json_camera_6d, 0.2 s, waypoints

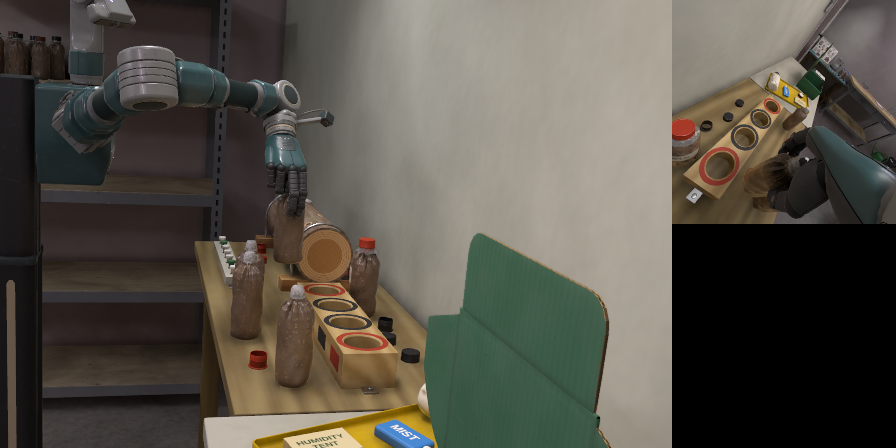R -89 -35 1466, -8 98 20, 29 22 -93, 46, tips 15 17 124, 23 78 126, 6 77 125, -10 43 56, -22 41 51. Base. Camera 489, 7 -98 -20
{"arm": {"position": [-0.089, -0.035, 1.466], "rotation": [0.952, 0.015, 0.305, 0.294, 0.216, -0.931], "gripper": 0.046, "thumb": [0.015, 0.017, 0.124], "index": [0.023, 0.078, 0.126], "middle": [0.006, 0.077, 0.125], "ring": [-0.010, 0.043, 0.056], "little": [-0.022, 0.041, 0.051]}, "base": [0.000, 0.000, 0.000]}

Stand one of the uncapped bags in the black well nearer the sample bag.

{"arm": {"position": [-0.046, -0.022, 1.433], "rotation": [0.952, 0.011, 0.304, 0.296, 0.210, -0.932], "gripper": 0.031, "thumb": [0.015, 0.031, 0.122], "index": [0.023, 0.071, 0.125], "middle": [0.006, 0.069, 0.124], "ring": [-0.010, 0.043, 0.056], "little": [-0.021, 0.041, 0.051]}, "base": [0.000, 0.000, 0.000]}
